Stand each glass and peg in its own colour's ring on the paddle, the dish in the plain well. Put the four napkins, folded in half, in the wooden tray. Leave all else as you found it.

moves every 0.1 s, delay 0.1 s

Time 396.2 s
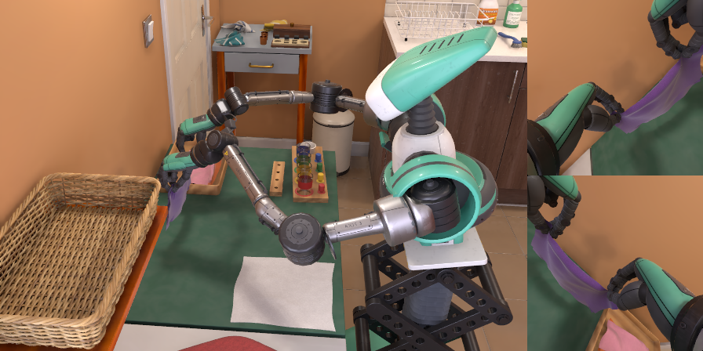C531 R447701610475597503404476487000t516538624i523551624m508547625r490543556l478542551e552675658 L443702567475597501592524469000t514456623i525449625m506444623r490457556l478458551e524687491

R498498521500500502500 L498499520501500502500
R499499518500500502500 L498499517501500502500
R499499515500500502500 L499498515
R499499513 L499499513500500502500
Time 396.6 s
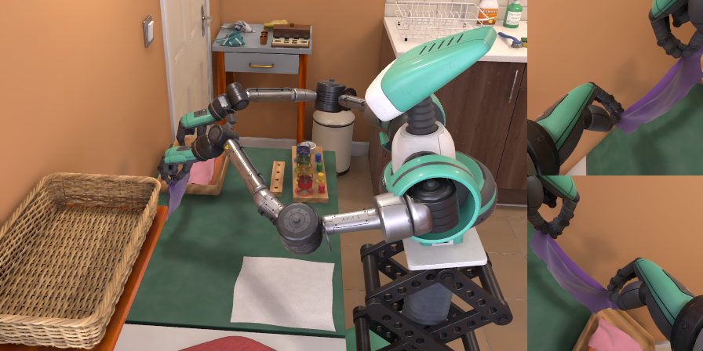C531 R446701619472596503405473487000t516538624i523551624m508547625r490543556l478542551e556675662 L442702576472596502591527470000t514456623i525449625m506444623r490457556l478459551e523685498

R499499510501500501500 L500499511
R499499508 L500500507
L500499504
hold
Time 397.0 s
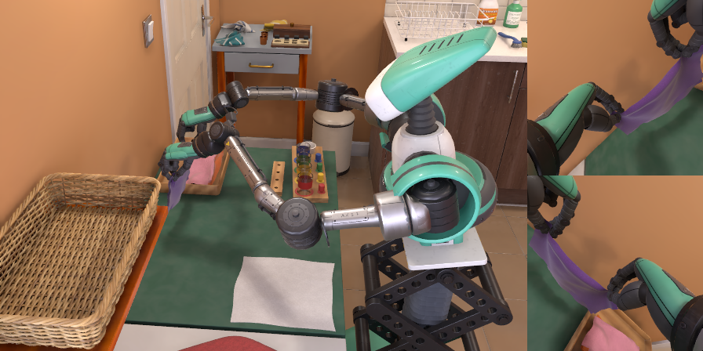C531 R445701623471596503405472487000t516538624i523551624m508547625r490543556l478542551e557675663 L441701580471596502591528470000t514456623i525449625m506444623r490457556l478458551e523684502

hold
hold
hold
hold
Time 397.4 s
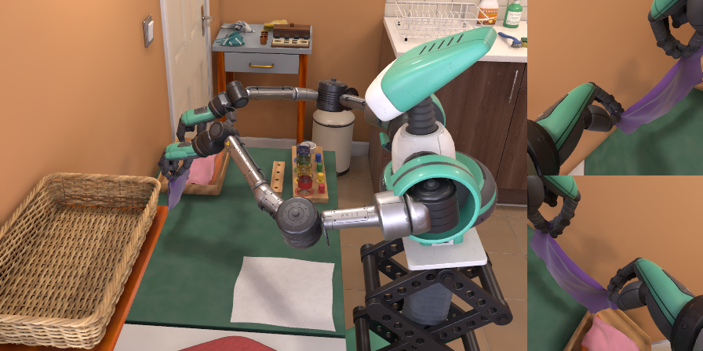C531 R445701623471596503405472487000t516538624i523551624m508547625r490543556l478542551e557675663 L441701580471596502591528470000t514456623i525449625m506444623r490457556l478458551e523684502

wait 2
B500498500
B500491500
B500480500
R501500503 B499469500
B499460499
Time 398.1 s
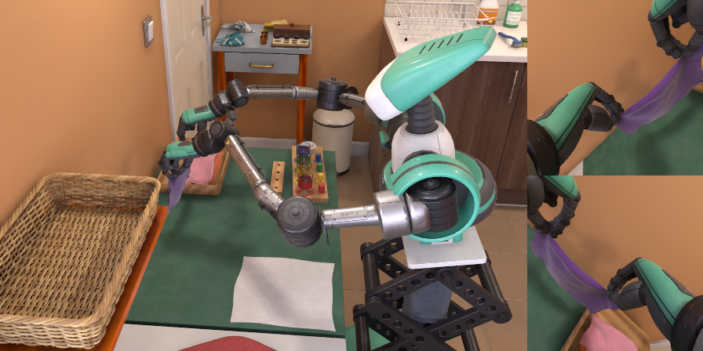C531 R445700626471596504405472486000t516538624i523551624m508547625r490543556l478542551e557675667 L441701582471596503591528470000t514456623i525449625m506444623r490457556l478459551e523684506

B499453499
B499447499
B499443499
B499441499
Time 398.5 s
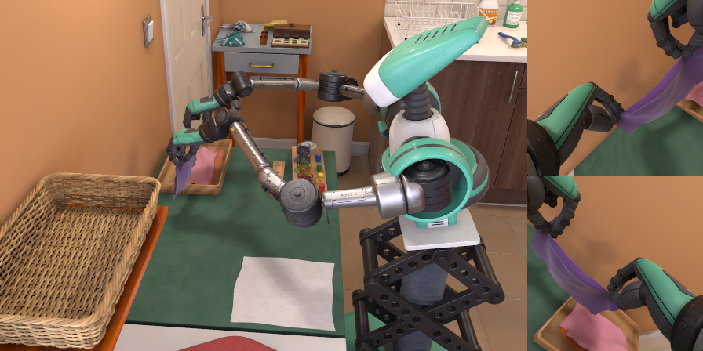C531 R448701646471596504405472487000t516538624i523551624m508547625r490543556l478542551e560675686 L444701603471596503591528469000t514456623i525449625m506444623r490457556l478459551e525684525

B499440499
B499442500
B499446500
B499453499
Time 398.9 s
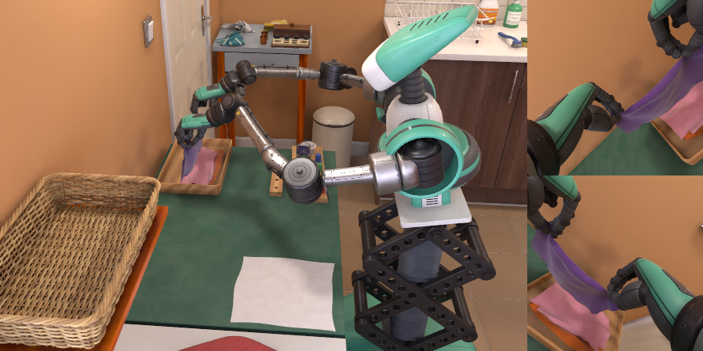C531 R451701671471596503405472487000t516538624i523551624m508547625r490543556l478542551e563675710 L447701628471596502591528469000t514456623i525449625m506444623r490457556l478459551e528684550

B499460499
B500469500
B500479500
B500490499
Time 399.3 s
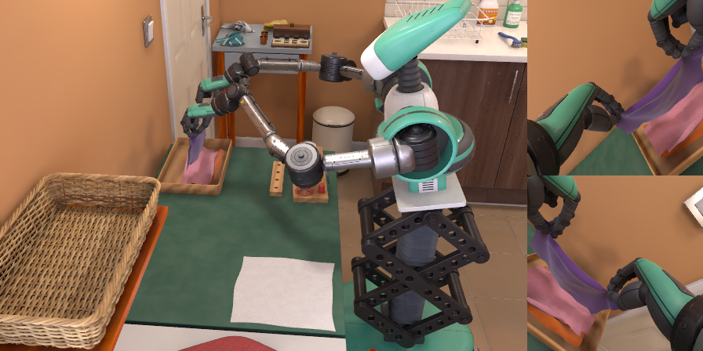C531 R453701689471596503405472487000t516538624i523551624m508547625r490543556l478542551e565675728 L449701646471596502591528469000t514456623i525449625m506444623r490457556l478458551e530684567

hold
hold
hold
hold
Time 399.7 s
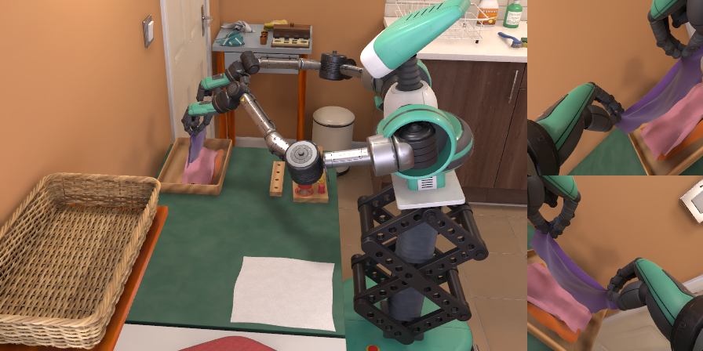C531 R453701691471596504405472487000t516538624i523551624m508547625r490543556l478542551e565675730 L449701648471596503591528469000t514456623i525449625m506444623r490457556l478459551e530684569

hold
hold
hold
hold
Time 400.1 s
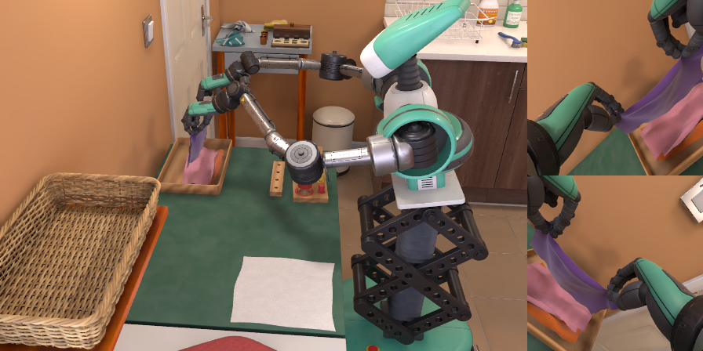C531 R453701691471596504405472487000t516538624i523551624m508547625r490543556l478542551e565675730 L449701648471596502591528469000t514456623i525449625m506444623r490457556l478458551e530684569

hold
hold
R497500501500500501500 L497501500500500501500
R493500501500500502500 L493502500500500502500
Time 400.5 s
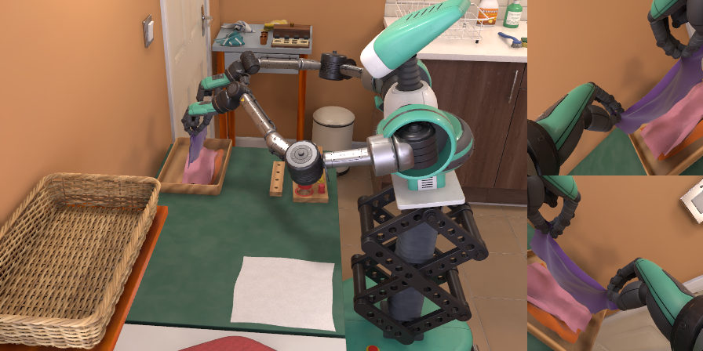C531 R453701691471596504405472487000t516538624i523551624m508547625r490543556l478542551e565675730 L449701648471596503591528469000t514456623i525449625m506444623r490457556l478458551e530684569

R487501502500500503500 L487504501500500503500
R483502503500500504500 L483506501501500504500
R480503504501500505500 L480508502501500505500
R479503503501500505500 L479509501501500505500
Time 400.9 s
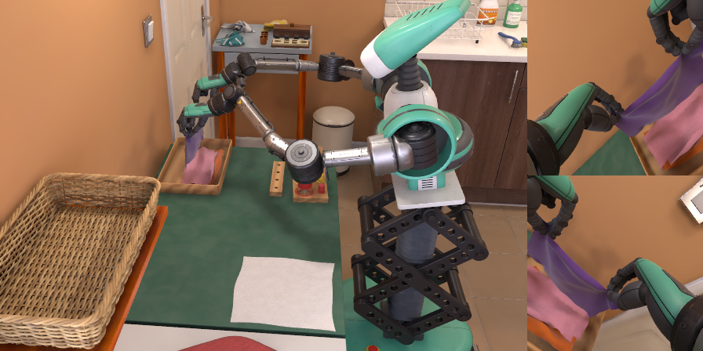C531 R448701692468595504406468487000t516538624i523551624m508547625r490543556l478542551e563676728 L444703648467595503590532469000t514456623i525449625m506444623r490457556l478459551e530684571

R480505503500500505500 L479510501501500505500
R480508503500500506500 L481511501501499506500
R481511503500500506500 L482514502501499506500
R482512502501500506500 L483516502501500506500
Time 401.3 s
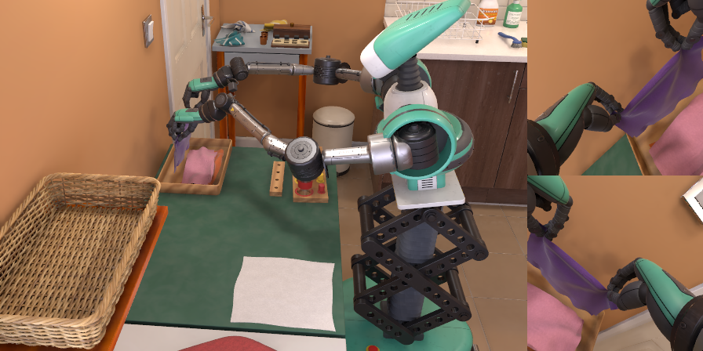C531 R439704693461592504409462487000t516538624i523551624m508547625r490543556l478542551e559678724 L435707649461592504587538470000t514456623i525449625m506444623r490457556l478459551e531684576

R484513502501500505500 L485516502500500505500e502498510
R486513501500500505500 L487515501500500505500e501495510
R490510502500500504500 L489511501501500504500e501495508
R493506501500500503500 L493507500501500503500e501497506
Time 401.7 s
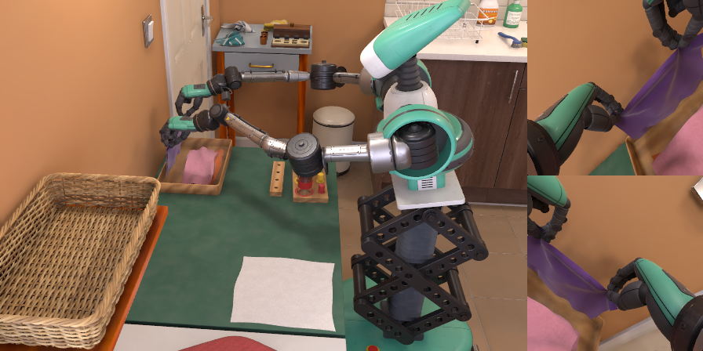C531 R432709694455589504411455486000t516538624i523551624m508547625r490543556l478542551e556681720 L428714650454589504584545470000t514456623i525449625m506444623r490457556l478459551e532684581

R497504500 L497503500e500499503
hold
R501500500
hold
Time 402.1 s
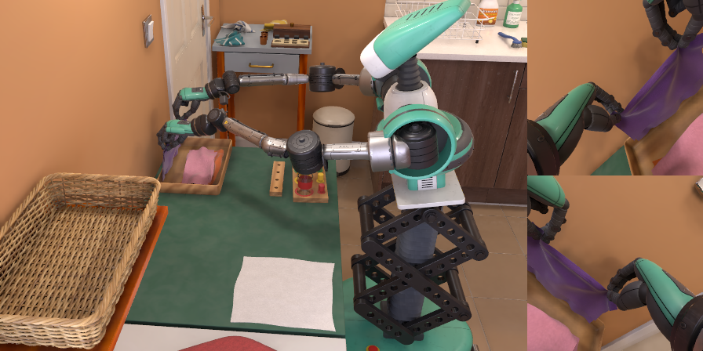C531 R430711694452588504413453486000t516538624i523551624m508547625r490543556l478542551e555683718 L426716650452588505583547470000t514456623i525449625m506444623r490457556l478459551e532683582

hold
hold
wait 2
R500499501
hold
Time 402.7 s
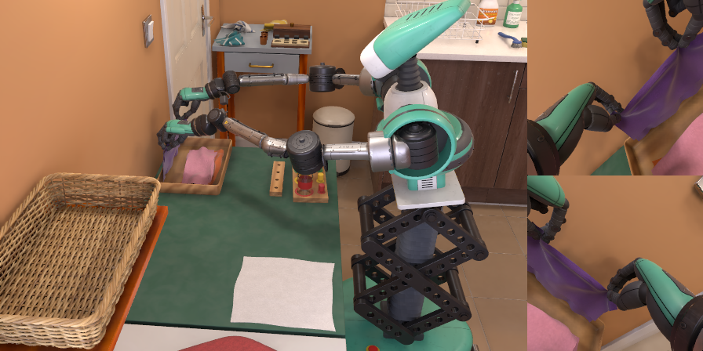C531 R430711694452588504413453486000t516538624i523551624m508547625r490543556l478542551e556682719 L426716650452588505583547470000t514456623i525449625m506444623r490457556l478459551e532683582

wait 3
R501501500 L501501500
R502503500 L501502500
R503505500 L502504500e499498498
R503506500 L503505500e499498497
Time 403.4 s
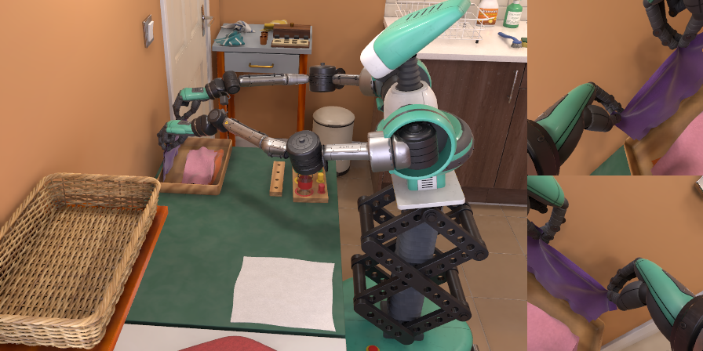C531 R430711694452588504413453486000t516538624i523551624m508547625r490543556l478542551e556683719 L426716650452588505583547470000t514456623i525449625m506444623r490457556l478459551e532683582

R504507499 L503506499e500502497
R505508499 L504508499500500499500e500506497
R507510500 L505509499
R508511500500500499500 L507509500
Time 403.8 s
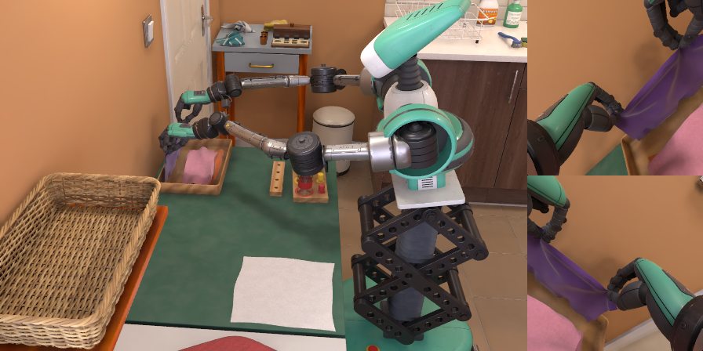C531 R432714694452588504413453486000t516538624i523551624m508547625r490543556l478542551e557684720 L427719650453588505583547470000t514456623i525449625m506444623r490457556l478459551e532684581

R510510499 L508508500
R512511499 L510509499
R513511499 L511510498500500499500
R513510498500500499500 L511509499
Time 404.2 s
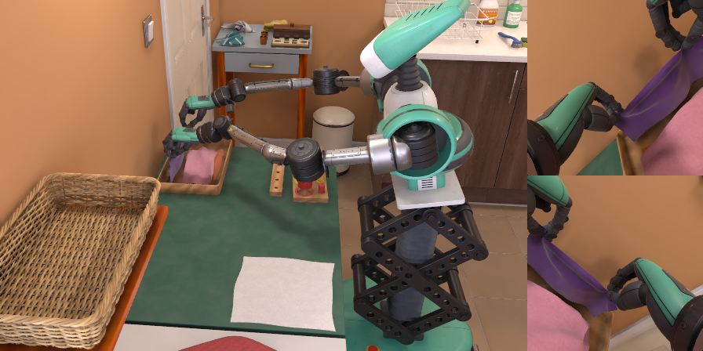C531 R436719694453588504412454486000t516538624i523551624m508547625r490543556l478542551e560687722 L430723649453588505584546470000t514456623i525449625m506444623r490457556l478459551e532687577

R513510499 L511509499
R513510499e509501508 L511509499500500499500
R514510499 L511508498
R514509499500499499500 L512508499
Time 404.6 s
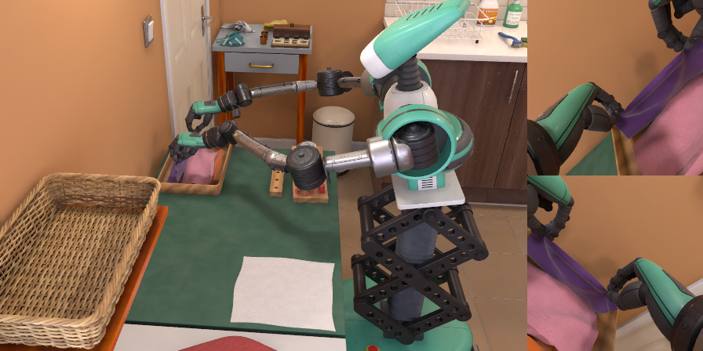C531 R441724693454589504412455487000t516538624i523551624m508547625r490543556l478542551e564689725 L435727649454589505584545470000t514456623i525449625m506444623r490457556l478459551e532690573

R514510499 L512508499
R513509498 L512507499500500499500
R514510498 L512508499
R514510499500500499500 L512507499
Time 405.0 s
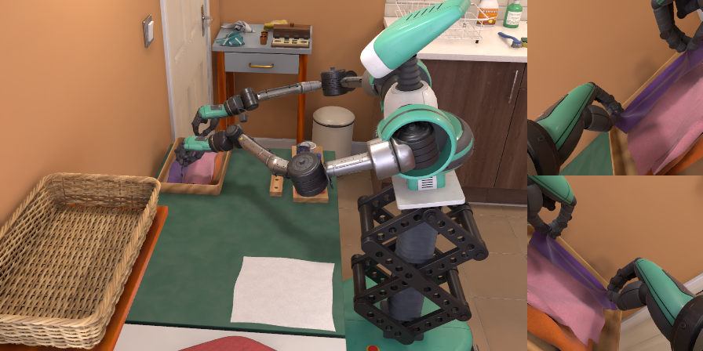C531 R447728693454589504412455486000t516538624i523551624m508547625r490543556l478542551e568690728 L440731649455589505584545470000t514456623i525449625m506444623r490457556l478459551e533693570

R514510499 L512507498
R513509499 L513508499499500499500
R514510498 L512508498
R514509499500500499500 L512507499
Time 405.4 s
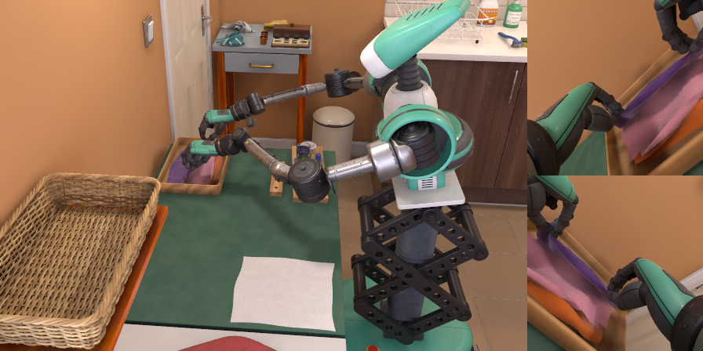C531 R453732692455589504411456486000t516538624i523551624m508547625r490543556l478542551e572692731 L445734648455589504585544470000t514456623i525449625m506444623r490457556l478459551e534696566

R514510499 L512507499500500499500
R513509499 L512507499e501502493
R513509499 L511506498
R512507499 L511505499
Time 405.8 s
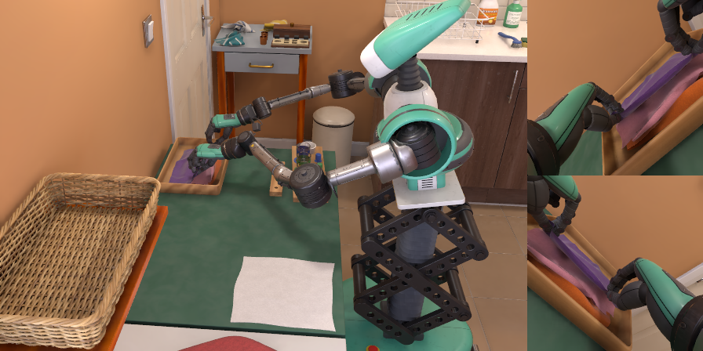C531 R458736692456590504411457486000t516538624i523551624m508547625r490543556l478542551e576694733 L450737648456590504585543470000t514456623i525449625m506444623r490457556l478459551e535698564

R511506499500500499500 L510505499500500499500
R509506499 L509504499
R508505499 L507503499
R507504499 L506503499
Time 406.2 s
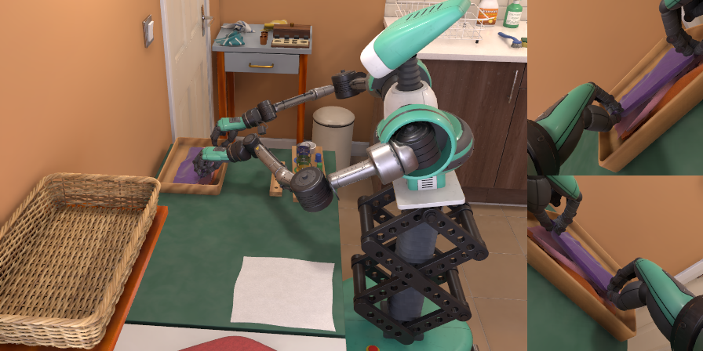C531 R463739692456590504411457486000t516538624i523551624m508547625r490543556l478542551e580694734 L454739647457590504585542470000t514456623i525449625m506444623r490457556l478459551e535700561

R506503499 L505502500
R504502500 L504501500
hold
hold
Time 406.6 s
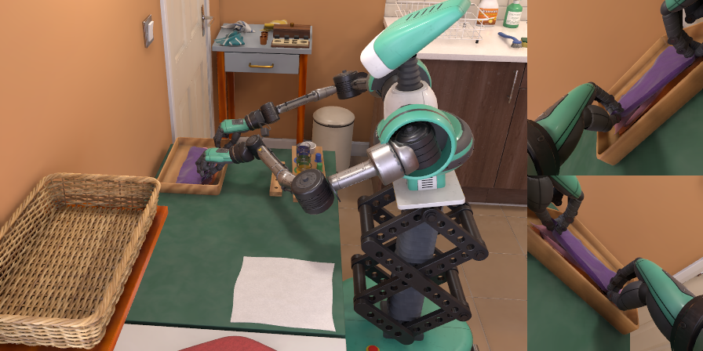C531 R465741691457590504411457486000t516538624i523551624m508547625r490543556l478542551e581695735 L456740647457590504586542470000t514456623i525449625m506444623r490457556l478459551e536701561

Rt500510497i500498500m498494497
Rt499506498i500501500m498495498
Rt499507498i500499500
Rt500509497m499494497
Rt500511496i499497499m499493496
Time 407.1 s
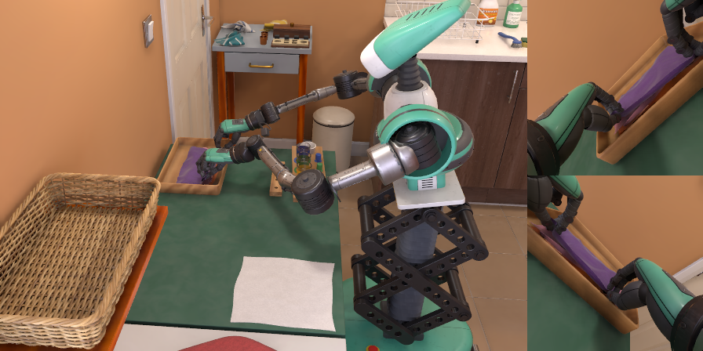C531 R465741691457590504410458486000t516538624i523552624m507547626r490543556l478542551e581695735 L457740647457590504586542470000t514456623i525449625m506444623r490457556l478459551e536701561

Rt500512496i499496499
Rt500513495i499496498
R500498500t500508497i500500499m499498497r500499502l501499501 Lt502493497i497504498m501500500r500501502l501500501
R499496500t499500499i500506500m500508499r500496504l501499503 Lt502506500i499494500m500495502r500502506l501502505
R499495500t499493501i501510501m500514500r500498508l501498507 Lt501514501i500486501m500491502r501504507
R499494500t498491501i500510501m500514500r500499507 Lt502516502i500485501m500492502r500502507l501502507
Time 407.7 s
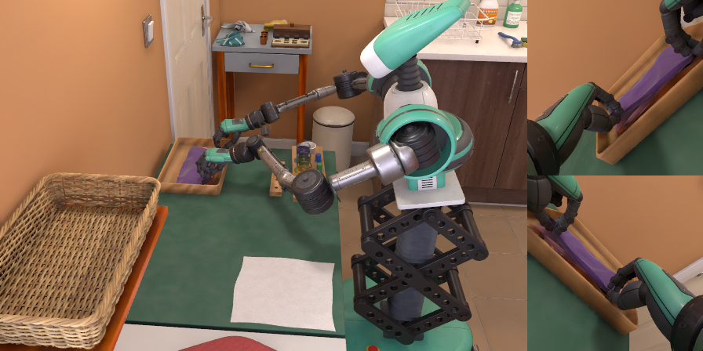C531 R465740691457590504410458486000t517540623i523555624m507551624r490540559l479541553e581695735 L457740647457590504586542470000t514458623i524446625m506441624r490458560l478460554e536701561

Rl500499504 Lt500512501i499490500r500501505
Ri500502500m500503500r500500502l500500502 L500499500t500505500i499497499r500500502l500500503
Lt500501500r500500501
Rr500500501l500500501
L501499500
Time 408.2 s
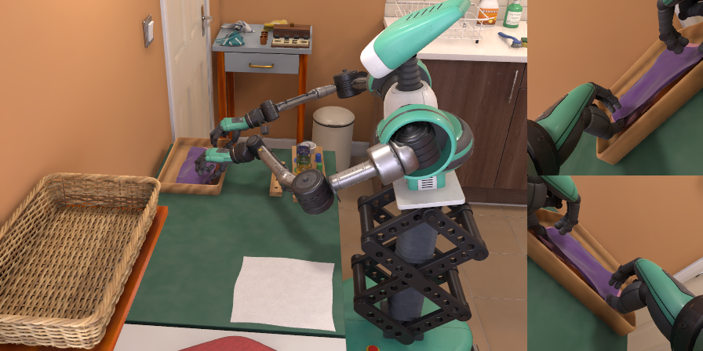C531 R465739691457590504411458486017t515531624i524562625m507563625r490540565l479540559e581694735 L456740647457590504586542470022t515472624i524434625m506434625r490460566l479461559e536701561

hold
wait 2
R501497499 L501498500
R502494499 L503495499
R504491500 L505491499
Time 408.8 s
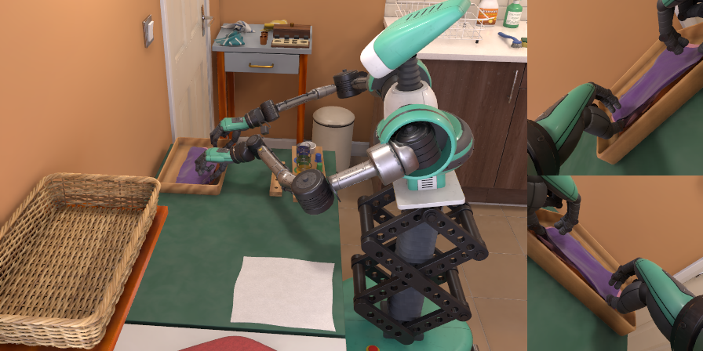C531 R465739691457590504411458486017t515531624i524562625m507563625r490540566l478539559e581694735 L457740647457590504586542470022t515472625i524434625m506434625r490460566l479461559e536701560

R506489500 L507489499
R507486499 L508486499
R508483499 L509484499
R508482499500500497500 L509483499500500497500
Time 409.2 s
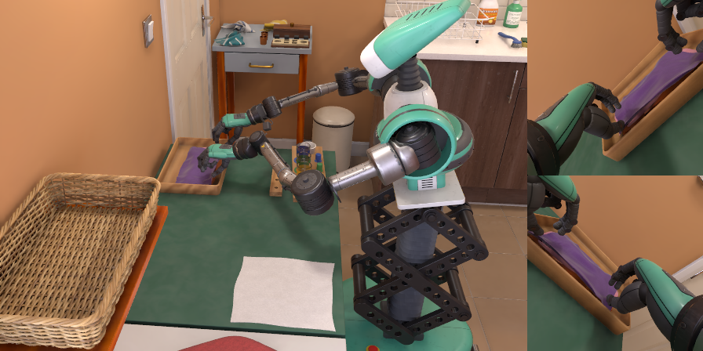C531 R467734691456590504411457486017t515531624i524562625m507563625r490540566l478539559e583692737 L459736647457590504585542470022t515472625i524434625m506434625r490460566l479461559e536700558

R506482500500500495500e499486504 L508483499500500495500e495489498
R501482501499501493500e493486501 L504481499499499493500
R495483503499501491500 L500481498499499490500
R490484503499501489500 L495481499499500489500
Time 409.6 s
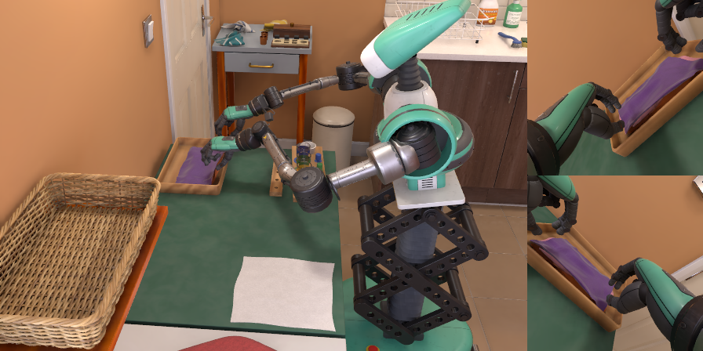C531 R469727691462592504408463487017t515531624i524562625m507563625r490540566l478539559e582687738 L463729646462592503588537471022t515472625i524434625m506434625r490460566l479461559e534696557

R487485503499500489500 L491483498499500489500
R486485504498500489500 L489484498499499490500
R487486504498501490500 L488484498499499490500
R488487504499501491500 L488486497499500491500
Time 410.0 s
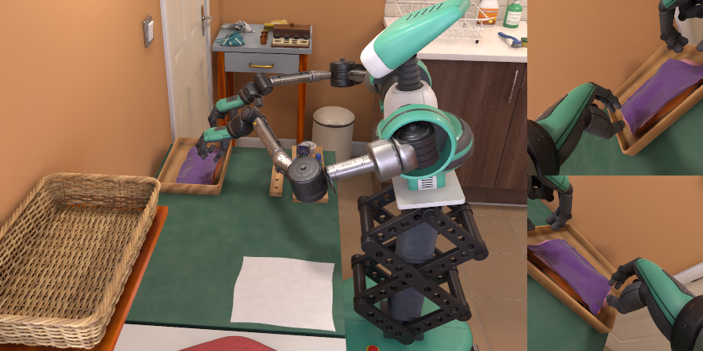C531 R465721693477597502403477488017t515531624i524562625m507563625r490540566l478539559e575684735 L460722646477597502593523471022t515472625i524434625m506434625r490460566l479461559e532690561

R490489503499501492500 L490488498500500492500
R492491502499500494500 L493490498500500494500
R495494501500500496500 L496493499500500496500
R498497501
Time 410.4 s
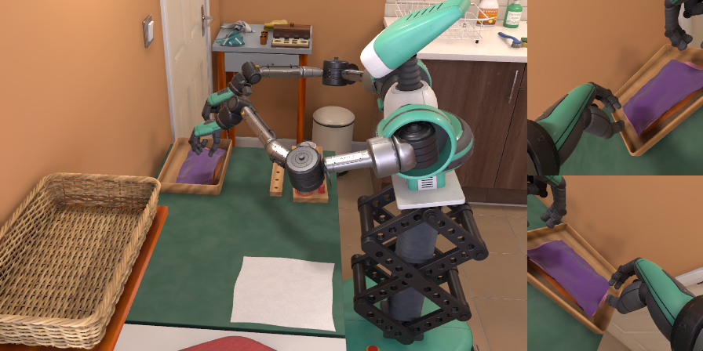C531 R461716694489599501401489489017t515531624i524562625m507563625r490540566l478539559e568682731 L456717645489599501595511471022t515472625i524434625m506434625r490460566l479461559e530685565

hold
hold
hold
hold
B499502500
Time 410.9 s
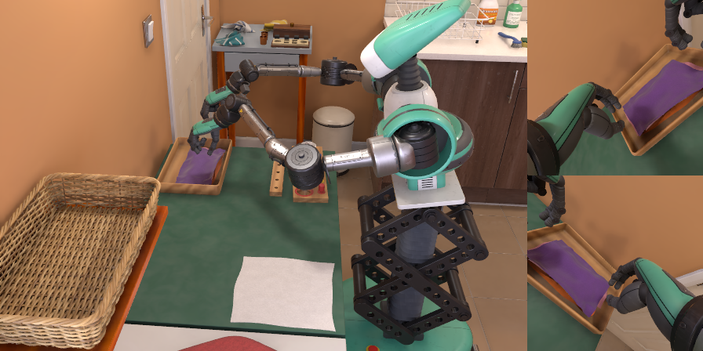C531 R460716694490600501401490489017t515531624i524562625m507563625r490540566l478539559e567681730 L456716645490599501595510471022t515472625i524434625m506434625r490460566l479461559e530685566

B497508500
B494517500
B491527500
B488536500
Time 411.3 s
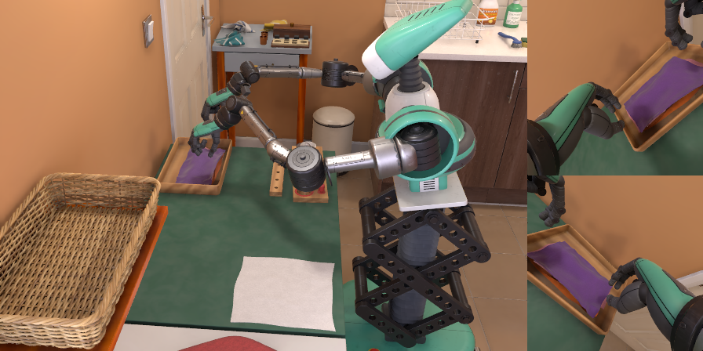C531 R461716690490600501401490489017t515531624i524562625m507563625r490540566l478539559e567681727 L457716640490600501595510471022t515472625i524434625m506434625r490460566l479461559e531685562

B486543499
B484549499
B482553500
L500499499 B481557500
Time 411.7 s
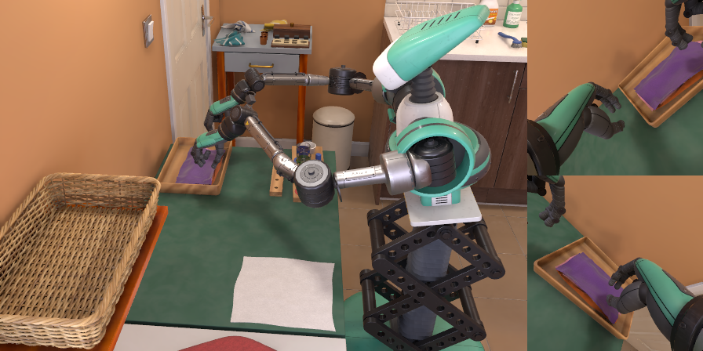C531 R466716671490600501401490489017t515531624i524562625m507563625r490540566l478539559e572681709 L461716621490599501595510471022t515472625i524434625m506434625r490460566l479461559e535685545

B481558500
B481558499
B482555500
B483551499
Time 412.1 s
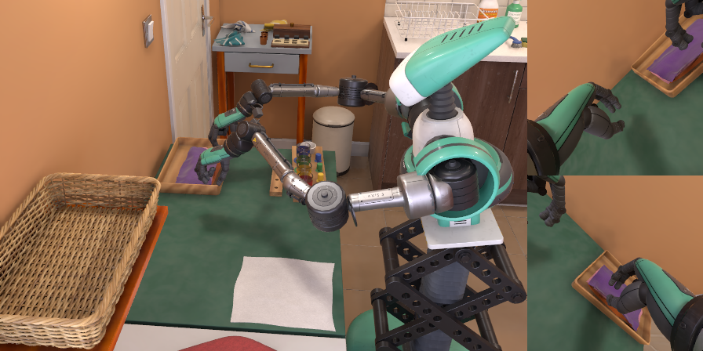C531 R472716646490600501401490490017t515531624i524562625m507563625r490540566l478539559e577681684 L467716596490599501595510471022t515472625i524434625m506434625r490460566l479461559e540685520

B484546500
B487540500
B490531500
B493522500
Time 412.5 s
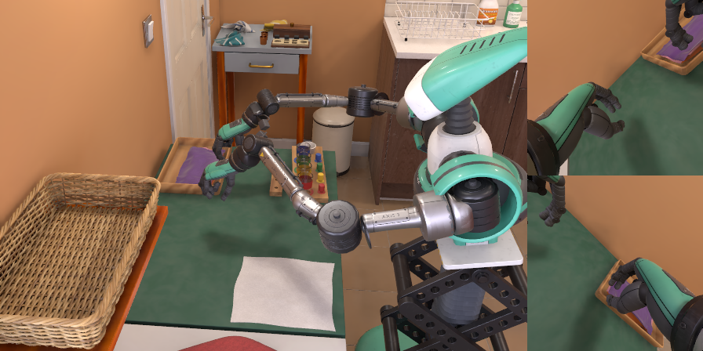C531 R476715627490599501401490490017t515531624i524562625m507563625r490540566l478539559e582681664 L471716577490599502595510471022t515472625i524434625m506434625r490460566l479461559e545685500

B495513500
hold
hold
hold
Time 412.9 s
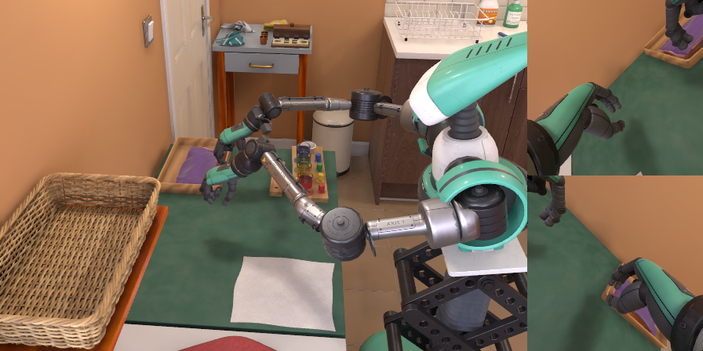C531 R477716622490599501401490490017t515531624i524562625m507563625r490540566l478539559e584681658 L472716573490599502595510471022t515472625i524434625m506434625r490460566l479461559e547685494

hold
hold
hold
hold
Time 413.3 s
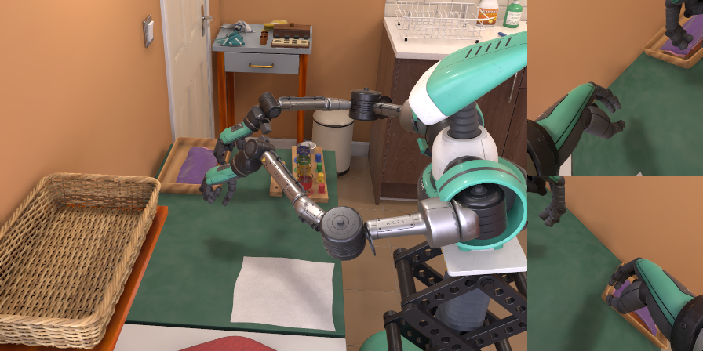C531 R477716622490600501401490490017t515531624i524562625m507563625r490540566l478539559e584681658 L472716573490599501595510471022t515472625i524434625m506434625r490460566l479461559e546685494

hold
R503500495t500494500i500506500m500506500 L503500495t500505500i500495500m500495500
R506500488t500489500i500512500m500512500 L506500488t500510500i500490500m500490500
R510500481500500499500t500484500i500516500m500516500 L510500480500500499500t500514500i500486500m500486500
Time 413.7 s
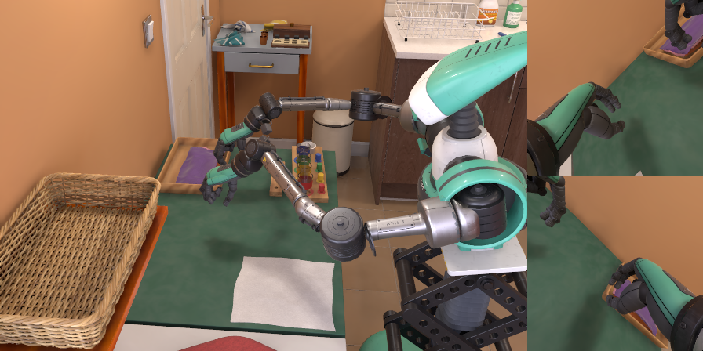C531 R478716621490600501401490490023t515528624i524565625m507566625r490540566l478539559e584681658 L473716572490599501595510471027t515474625i524432625m506432625r490460566l479461559e547685493

R513500475i500512500 L513500475i500490500
R516501468500500499500 L516501468
R519502463500500498500 L519502463500500498500
R521502459 L521501459
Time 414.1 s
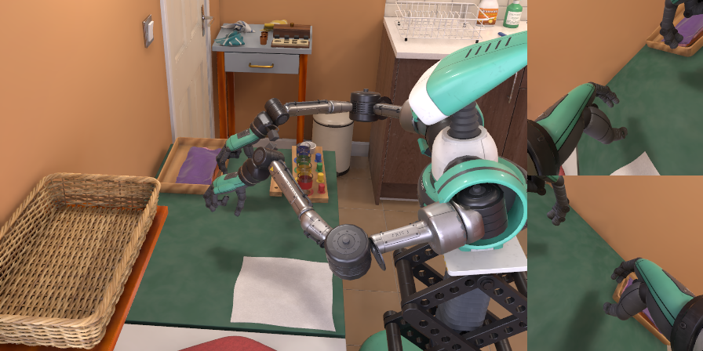C531 R484716610491600501401491490050t515514624i524579625m507580625r490540566l478539559e584682658 L479716560491600501595509471051t515486625i524420625m506420626r490460566l479461559e548688482

R522502457500500498500 L522502457499500498500e513502457
R522502456 L522502456499500498500
R522501456499500498500e489501490 L522501456499500497500
R522502456e488501488 L522502456
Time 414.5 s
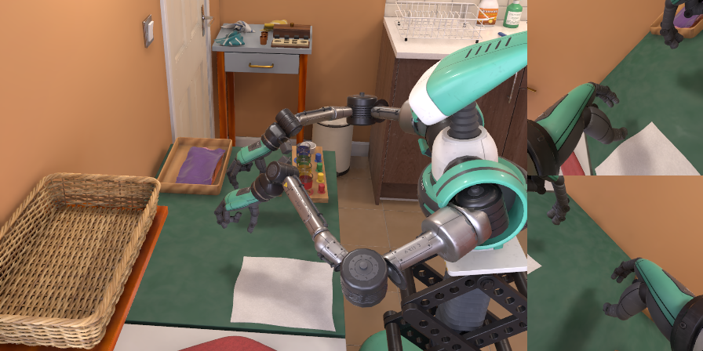C531 R493717592493600501401493490051t515514624i524580625m507580625r490540566l478539559e581684655 L488717543493600501595507471052t515487625i524420625m506419626r490460566l479461559e554690464

R522501457500499498500e486502485 L522502456500500498500
R522502457500499498500e485504482 L522502456500500498500
R522502457500500498500e484504480 L523502456499500497500
R522502457500500498500e483504478 L522501456
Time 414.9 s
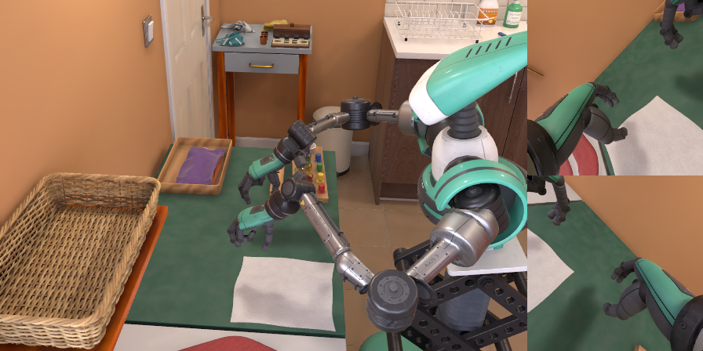C531 R501718576496600501401496489051t515514624i524580625m507580625r490540566l478539559e575685649 L496718527495600501596505471052t515487625i524420625m506419626r490460566l479461559e564689447

R522502457500500498500e483504476 L522502457500500498500
R521502458500500498500e484504475 L522502458500500498500
R520501460e485503474 L520501460500500498500
R518501466500500499500e488502477 L518501466500500498500
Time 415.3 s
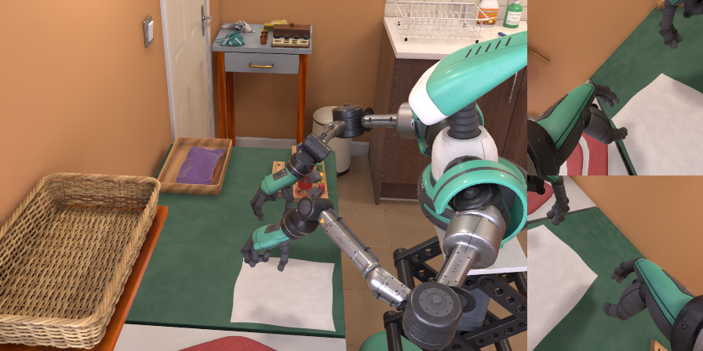C531 R511719556498600501401498490051t515514624i524580625m507580625r490540566l478539559e568687639 L507719507497600500596503471052t515487625i524420625m506419626r490460566l479461559e579684432

R515501472499500499500 L515501472499500498500
R511501479 L511500479
R508501485500500499500 L507501485
R504500493 L503500492500500499500
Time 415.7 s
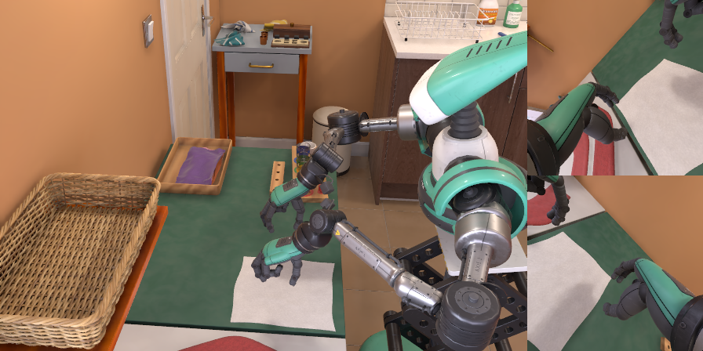C531 R517719545499600500401499490051t515514624i524580625m507580625r490540566l478539559e564688631 L513720496499600500596501471052t515487625i524420625m506419626r490460566l479461559e591677424

R501500498
hold
hold
hold
hold
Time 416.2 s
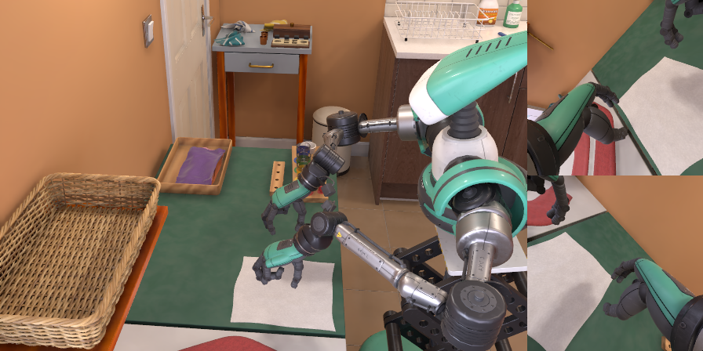C531 R518720544500600500401500490051t515514624i524580625m507580625r490540566l478539559e564688629 L513720494500600500596500471052t515487625i524420625m506419626r490460566l479461559e593676423

hold
hold
R500499499
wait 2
R500500500
hold
R501503500 L501503500
